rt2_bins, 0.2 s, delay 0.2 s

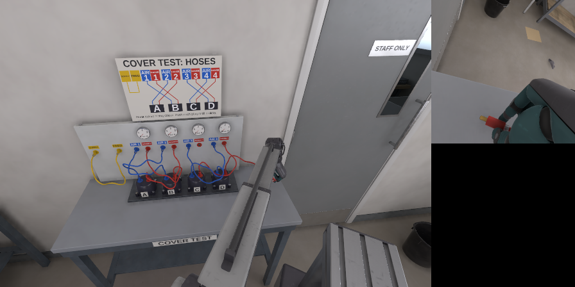R 36 -736 912, 36 11 -93, -93 -5 -37, 0, tips 16 43 122, 15 67 123, 7 34 72, -8 29 64, -17 31 57. Base. Head -64 35. Camera -10 89 1696, 35 -74 -58, -90 -43 0

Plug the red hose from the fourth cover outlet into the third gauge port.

0 123 131 129 119 138 114 255 128 128 128 128 128 128 128 128 128 128 128 128 128 128 128 128 128 128 128 128
